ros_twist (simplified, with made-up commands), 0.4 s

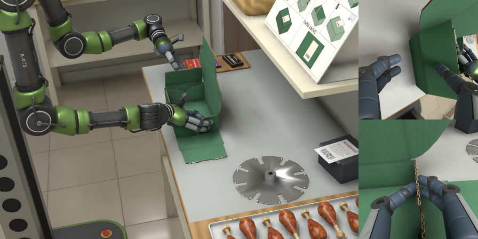R 580 -103 44, 89 -5 -45, -4 -100 2, 0, tips 0 -8 143, 12 6 147, -12 6 145. L 545 172 106, 38 -58 -72, -26 -81 52, 59, tips 0 38 145, 12 -38 147, -12 -38 146. Base. Camera 289 -1529 996, 11 84 -54, 98 -18 -7

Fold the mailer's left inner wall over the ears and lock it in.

right_twist: {linear: {x: -0.005, y: 0.007, z: -0.006}, angular: {x: 0.00, y: 0.08, z: 0.08}}
right_gripper: {position: 0.000}
right_thumb: {thumb_x: 0.000, thumb_y: 0.000, thumb_z: 0.000}
right_index: {index_x: 0.000, index_y: 0.000, index_z: 0.000}
right_middle: {middle_x: 0.000, middle_y: 0.000, middle_z: 0.000}
left_twist: {linear: {x: -0.006, y: -0.111, z: -0.037}, angular: {x: 0.09, y: -0.29, z: 0.07}}
left_gripper: {position: 0.060}
left_thumb: {thumb_x: 0.000, thumb_y: 0.000, thumb_z: 0.000}
left_index: {index_x: 0.000, index_y: 0.000, index_z: 0.000}
left_middle: {middle_x: 0.000, middle_y: 0.000, middle_z: 0.000}
cmd_vel: {linear: {x: 0.000, y: 0.000}, angular: {z: 0.000}}
